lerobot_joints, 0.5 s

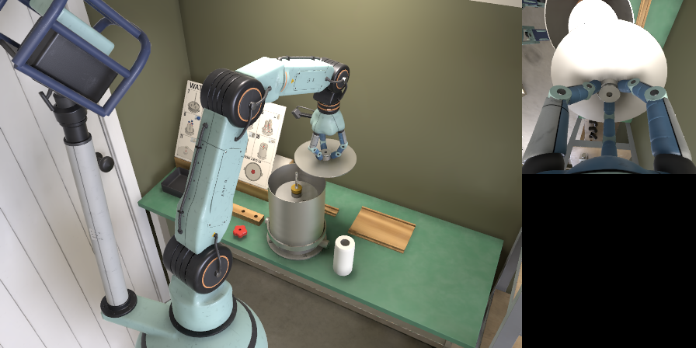R joints 23 14 91 4 68 9, 448 -181 353, 0 1 -100, 84 -55 -1, 27, tips 0 -21 146, 19 12 146, -18 11 145. Torso joints 279. Base. Camera -605 -400 1203, 70 28 -65, 33 -94 -5
{"j1.pos": 22.8, "j2.pos": 14.3, "j3.pos": 90.7, "j4.pos": 3.6, "j5.pos": 68.2, "j6.pos": 9.3, "grip.pos": 19, "thumb_x.pos": 0.0, "thumb_y.pos": -21.1, "thumb_z.pos": 145.9, "index_x.pos": 18.7, "index_y.pos": 12.0, "index_z.pos": 146.5, "middle_x.pos": -18.5, "middle_y.pos": 11.4, "middle_z.pos": 145.5, "t1.pos": 279.3, "forward.pos": 0.0, "left.pos": 0.0, "turn_left.pos": 0.0}

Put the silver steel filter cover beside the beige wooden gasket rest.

{"j1.pos": 29.9, "j2.pos": 28.7, "j3.pos": 77.1, "j4.pos": 4.3, "j5.pos": 67.6, "j6.pos": 1.9, "grip.pos": 9, "thumb_x.pos": 0.0, "thumb_y.pos": 4.0, "thumb_z.pos": 131.7, "index_x.pos": -11.8, "index_y.pos": -9.5, "index_z.pos": 123.0, "middle_x.pos": 9.6, "middle_y.pos": -5.4, "middle_z.pos": 126.1, "t1.pos": 279.4, "forward.pos": 0.0, "left.pos": 0.0, "turn_left.pos": 0.0}
